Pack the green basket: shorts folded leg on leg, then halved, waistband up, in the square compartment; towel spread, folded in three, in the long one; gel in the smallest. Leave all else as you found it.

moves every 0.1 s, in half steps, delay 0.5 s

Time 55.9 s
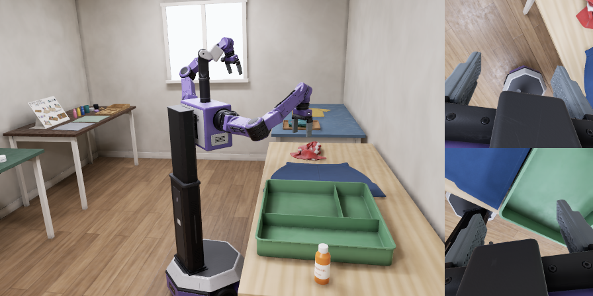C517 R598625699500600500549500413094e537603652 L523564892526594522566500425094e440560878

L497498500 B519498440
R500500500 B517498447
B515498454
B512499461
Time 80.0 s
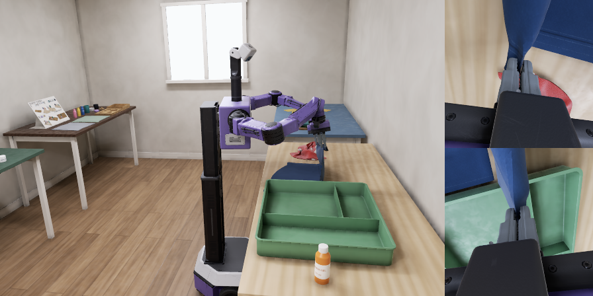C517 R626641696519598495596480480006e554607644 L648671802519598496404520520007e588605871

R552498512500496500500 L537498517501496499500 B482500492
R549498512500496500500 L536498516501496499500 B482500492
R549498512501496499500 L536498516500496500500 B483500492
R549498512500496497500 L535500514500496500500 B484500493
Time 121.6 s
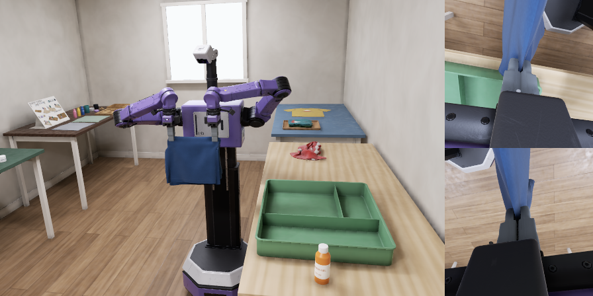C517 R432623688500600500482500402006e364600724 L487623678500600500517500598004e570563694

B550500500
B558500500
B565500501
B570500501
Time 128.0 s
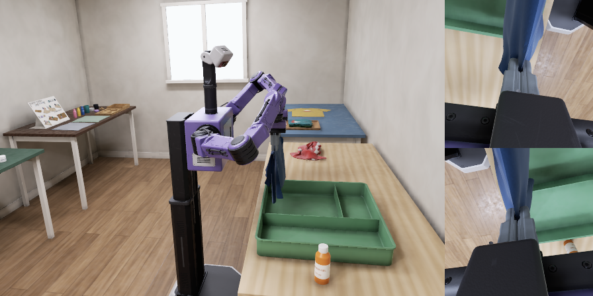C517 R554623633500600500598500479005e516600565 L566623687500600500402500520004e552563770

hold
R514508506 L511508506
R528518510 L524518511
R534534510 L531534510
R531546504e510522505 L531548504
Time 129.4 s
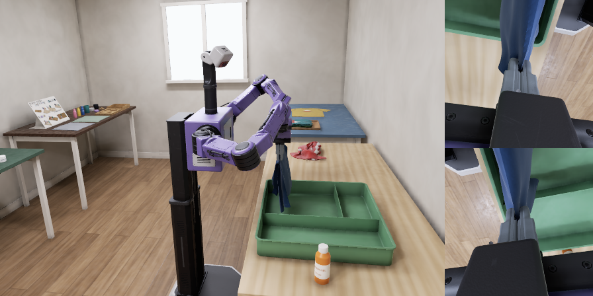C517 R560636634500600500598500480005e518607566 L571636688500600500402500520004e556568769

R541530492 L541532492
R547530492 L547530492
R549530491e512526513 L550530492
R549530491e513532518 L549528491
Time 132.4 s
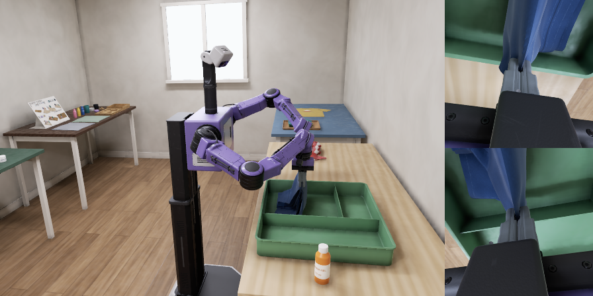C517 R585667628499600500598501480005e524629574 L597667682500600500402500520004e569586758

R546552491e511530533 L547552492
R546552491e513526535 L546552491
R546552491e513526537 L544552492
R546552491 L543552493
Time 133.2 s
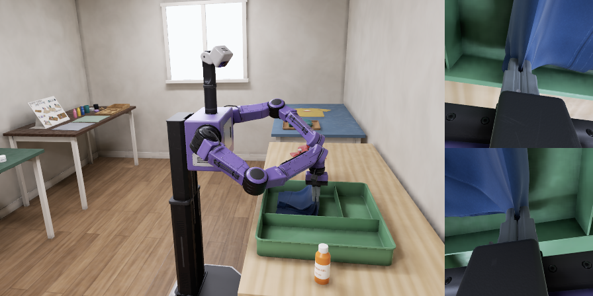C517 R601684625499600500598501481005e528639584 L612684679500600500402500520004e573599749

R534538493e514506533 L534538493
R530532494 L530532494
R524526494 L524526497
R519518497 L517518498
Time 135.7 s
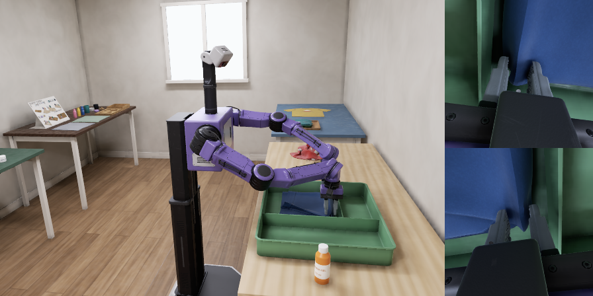C517 R617697622500600500598500480028e536641598 L628697676500600500402500520028e573615733

R461394487e486456440 L468394516
R450390487500500500520e480456437 L455390519500500500519
R441388489e479454438 L447388522
R434388490500500503514e476450441 L440388523500500500514
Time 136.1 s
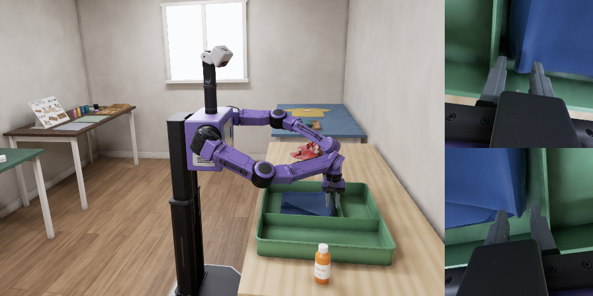C517 R618688621500600500598500480040e537638598 L629688676500600500402500520040e573611734

R427392494 L432390524
R421394494 L428394525
R418400494 L424400527
R415406494e461436446 L424406527e469442553
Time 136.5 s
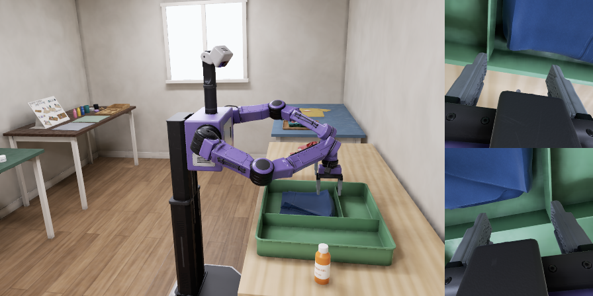C517 R611671620501600500598499480079e535631589 L624671678501600500402501520080e573600742

R418416494e460444453 L425416525e470452550
R422428492 L431428525
R437444490 L442444523
R451460488 L455460519
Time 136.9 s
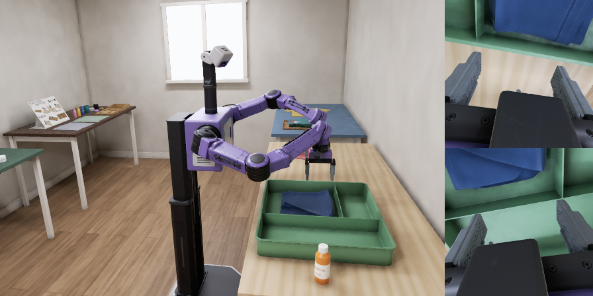C517 R600652619501600500598499480094e530622579 L613652683501600499402501520094e570587753

R469476490 L473478512
hold
R496498498 L499498501
hold
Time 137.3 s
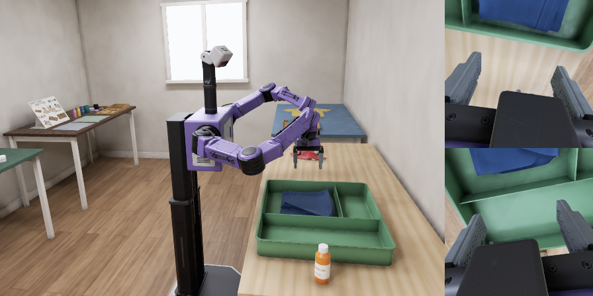C517 R586639617501600500598499480094e524612570 L601638687501600499402501520094e565578762

hold
hold
B500500502
B500500506
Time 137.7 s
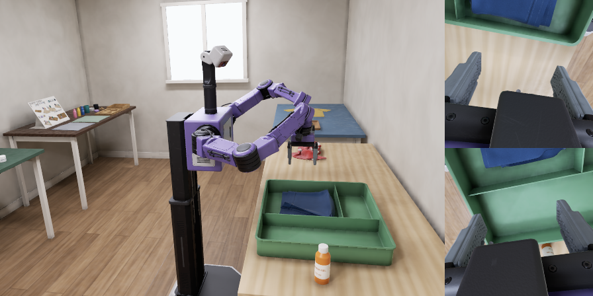C517 R581634616500600500598500480094e519608567 L596634689501600500402501520094e562575766

B501500513
B501500521
L500500503 B501500529
R501500504 B501500536
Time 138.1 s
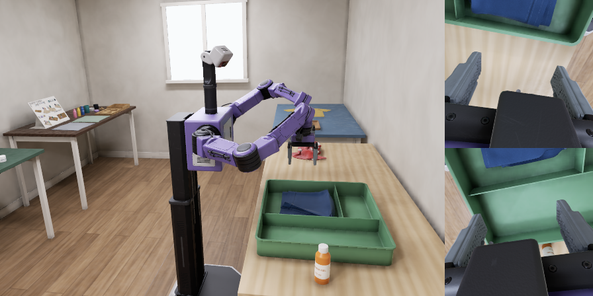C517 R581635616500600500598500480094e519608567 L596634689501600500402501520094e562575766

B502500542
L500500503 B502500548
L500500503 B502500554
B502500560
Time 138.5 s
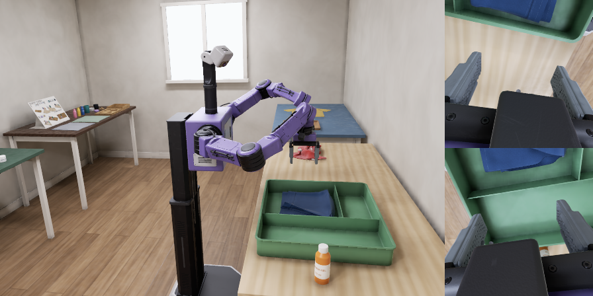C517 R584635620500600500599500484094e523608568 L597634694500600500401500516094e560575768

R500498503 B503500566
B503500571
B503500576
B503500579
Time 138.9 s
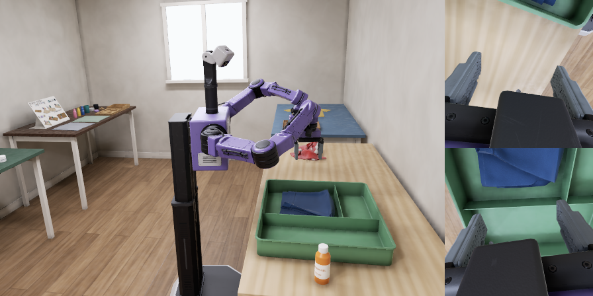C517 R593635635500600500600500496094e537608575 L596634709501600500400501504094e551575778

L499500501 B503500583
B503500586
B503500589
B504500590
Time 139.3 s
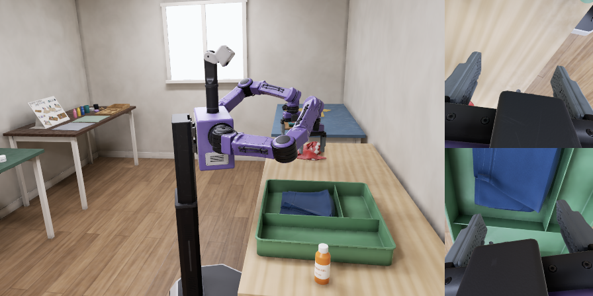C517 R602634658500600500599500515094e558608589 L591634732500600500401500485094e535575791

R499500501 B504500592
B504500593
B504500593
B504500592
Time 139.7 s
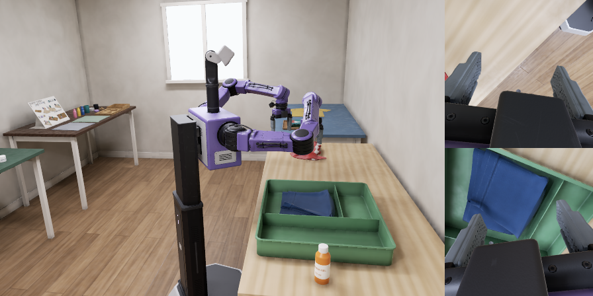C517 R607635689500600500593500537094e579608611 L579634758500600500407500463094e511575802

B503500591
B503500590
B504500588
B504500585
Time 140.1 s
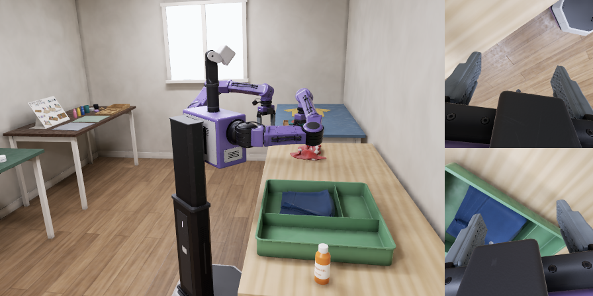C517 R604635723500600500581500559094e597608640 L560635783500600500420500440094e483575808

B503500581
B503500577
B503500573
B503500568
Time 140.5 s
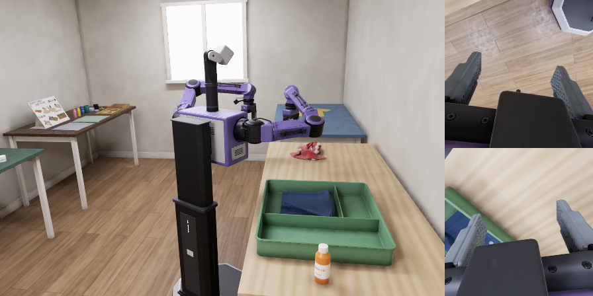C517 R592635755500600500563500578094e607608673 L535635802500600500437500422094e454575807

B503500562
R501500499 B503500556
B502500551
B501500545
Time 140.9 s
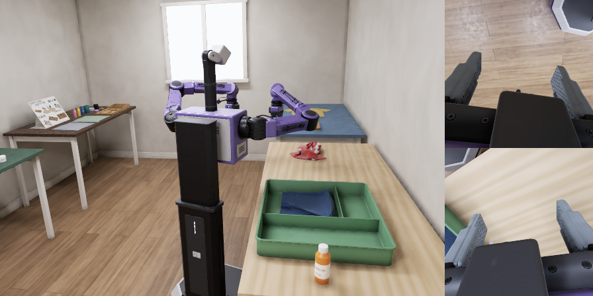C517 R576635780500600500544500590094e608608704 L509635813500600500456500410094e429575800

L501498499 B501500538
R501498499 B502500530
B502500523
R503500500 L503500500 B501500516
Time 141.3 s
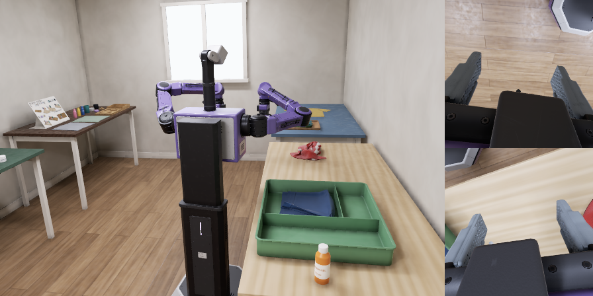C517 R560635796500600500529500596094e604608728 L489635818500600500472500404094e411575791

R504500499 L504500502 B500500509
L503500497 B501500503
B506500500
L501500499 B513500499
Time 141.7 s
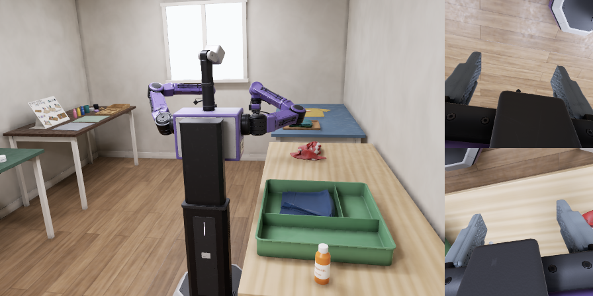C517 R549634804500600500519500598094e600608742 L476634818500600501482501402094e401575783

B521500500
B528500501
R500504506 B536500501
B542500501
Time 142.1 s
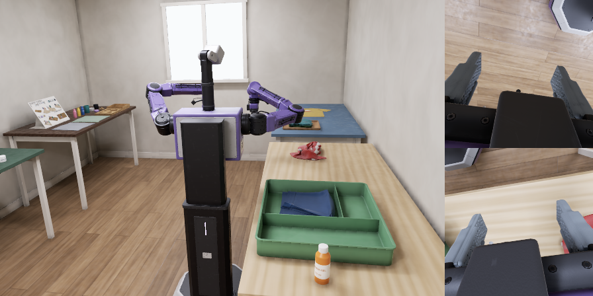C517 R547634806500600500516500599094e598608746 L474634819500600501484501401094e398575781

B548500501
B553500502
B559500501
B564500501
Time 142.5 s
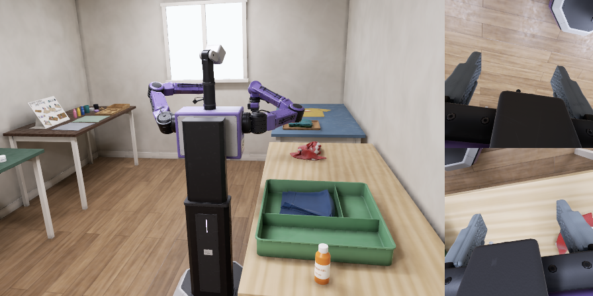C517 R549634815500600500517500599094e600608753 L476634827500600501484501401094e400574789

B568500501
B572500501
B575500500
B577500500
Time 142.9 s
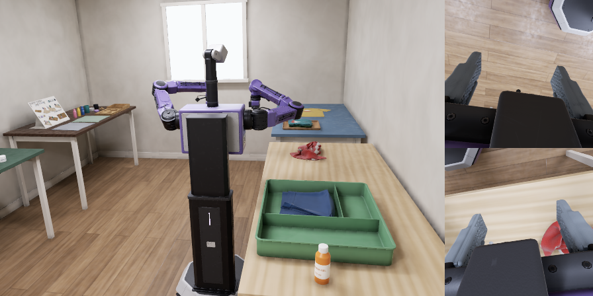C517 R552634834500600500516500599094e603608771 L479634846500600501484501401094e403574807

B578500500
B579500500
B579500500
B579500500
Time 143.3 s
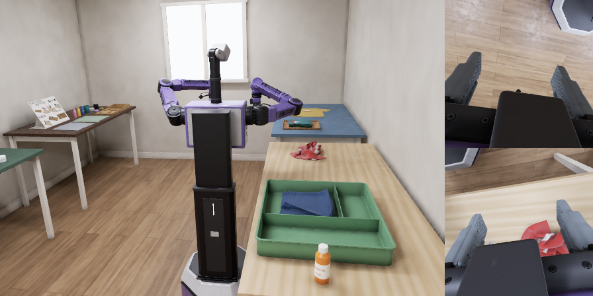C517 R556634862500600500516500599094e607608798 L483634874500600501484501401094e407574833

B578500501
B576500501
B572500501
B569500500
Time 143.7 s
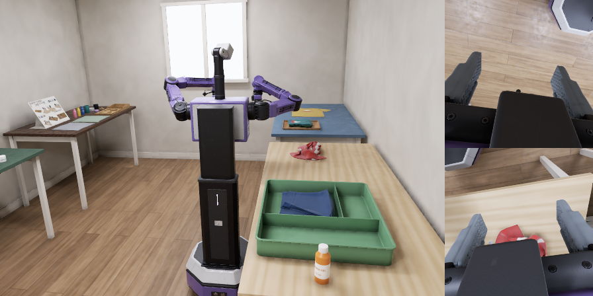C517 R562635893500600500516500599094e612608829 L488634905500600500484501401094e412574864

B565500500
B561500500
B556500500
B551500500
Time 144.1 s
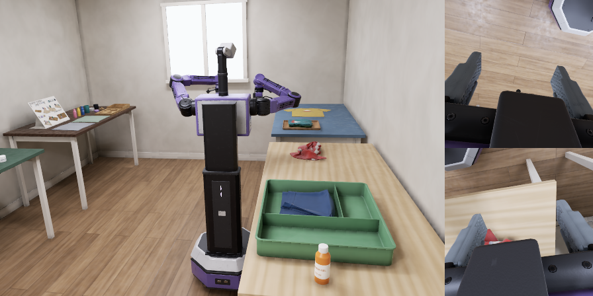C517 R567635924500600500516500599094e618608860 L493635936500600500484500401094e417574894

B544500500
B538500500
B531500500
B524500500
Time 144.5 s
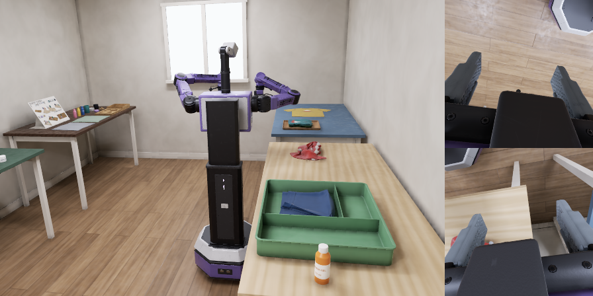C517 R571635949500600500516500599094e622608886 L498635961500600500484500401094e422574920

B516500500
B509500500
B503500498
B500500493
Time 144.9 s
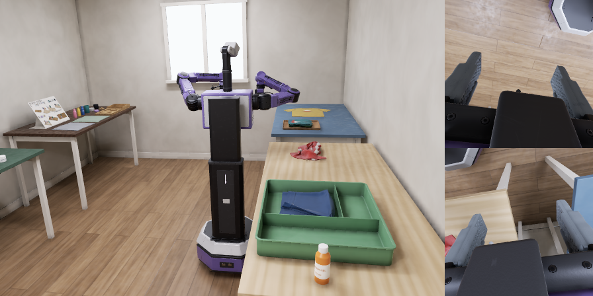C517 R574635966500600500516500599094e625608904 L500635978500600500484500401094e425574939

B500500486
B501500478
B501500470
B501500463
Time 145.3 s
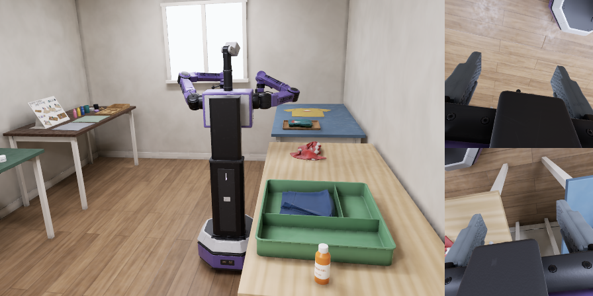C517 R574635972500600500516500599094e626608912 L501635984500600500484500401094e426574946

R503500497 L503500500 B502500456
B502500451
B502500444
R503500500500502500500 B502500439
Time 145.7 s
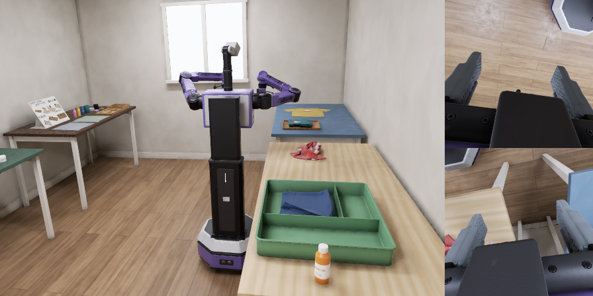C517 R579634969500600500520500598094e628608908 L506634984500600501480501402094e429574949

L501500499500502500500 B503500433
B503500428
B503500423
B503500419
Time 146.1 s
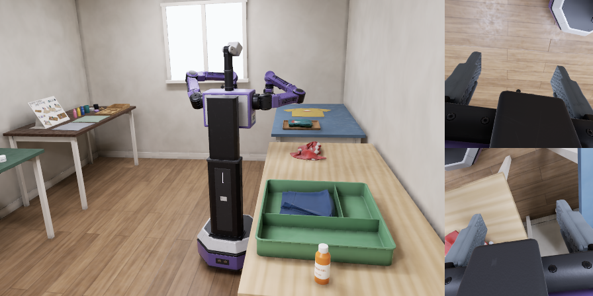C517 R592634959500600500532500595094e633608894 L522634983500600500468500405094e440574958

L501498499 B504500416
B504500413
R499500499 B504500411
B503500409
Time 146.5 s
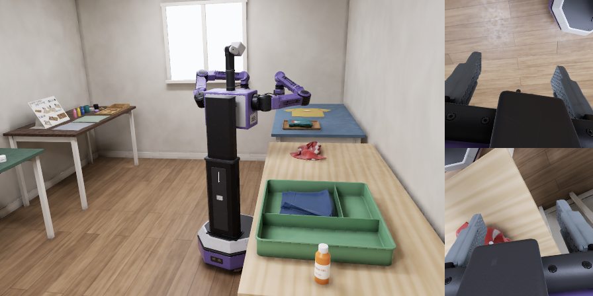C517 R610635942500600500550500587094e638608872 L546635979500600500450500413094e459575969

B503500408
B503500408
B504500408
B504500408
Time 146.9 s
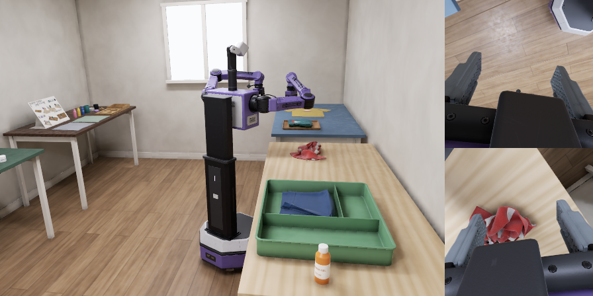C517 R626634921500600500567500575094e637608842 L570634970500600500434500425094e486575978

R500500500 B504500409
B504500412
B504500415
B503500418
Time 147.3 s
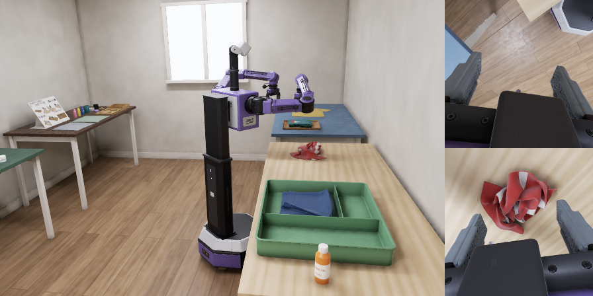C517 R638635886500600500585500553094e629608811 L599634949500600500415500447094e517575980

B503500422
B503500427
B503500432
L499500501 B503500436
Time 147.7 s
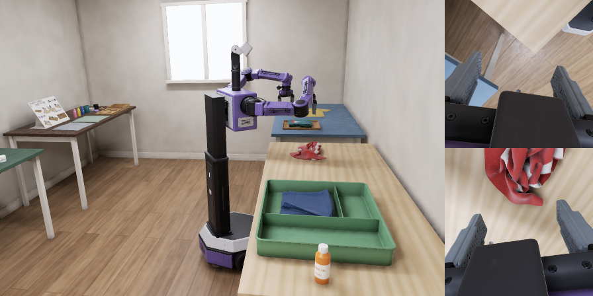C517 R642635853500600500595500530094e614608783 L619634924500600500405500470094e548574975

B502500442
R500498503 B502500449
B502500456
B502500462
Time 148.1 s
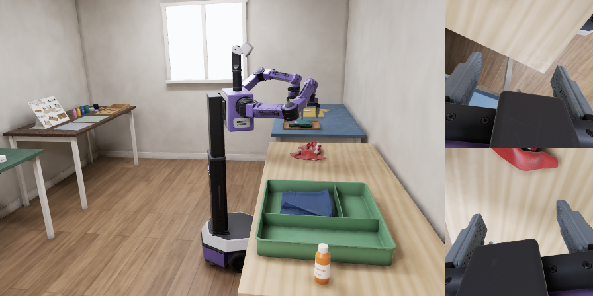C517 R638635829500600500599500512094e595608763 L630634903500600500401500488094e573574964

B501500469
L500500503 B501500477
B501500484
R500500503 L498500504500498500500 B501500491
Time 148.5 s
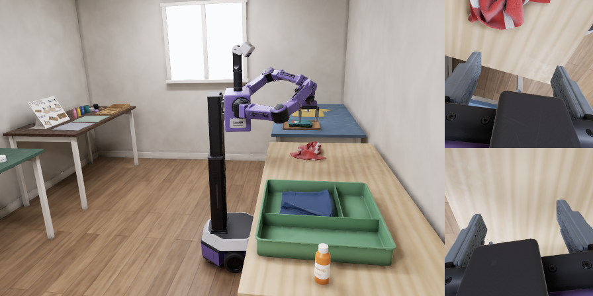C517 R632635808500600500600500495094e578608750 L635634883500600500400500505094e589574953

hold
R503500503500498500500
R501500501
hold
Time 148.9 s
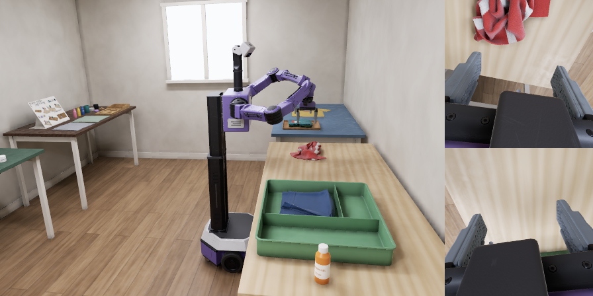C517 R627634797500600500599500485094e568608745 L637634871500600500401500514094e598574946

hold
R505498514 L508498517
R513496535500502500500 L518496538500502500500
R524492562 L533494568
